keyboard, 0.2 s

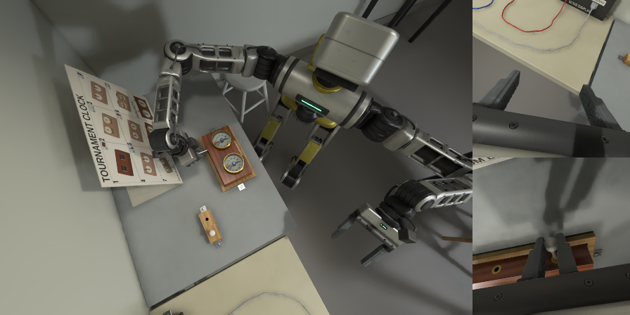R -130 744 278, 31 94 16, -45 0 89, 16. L 327 624 -40, -56 58 -60, -73 0 68, 87. Base. Camera 1578, 2 94 34, 100 -2 0

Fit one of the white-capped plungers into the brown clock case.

R> d1 x7
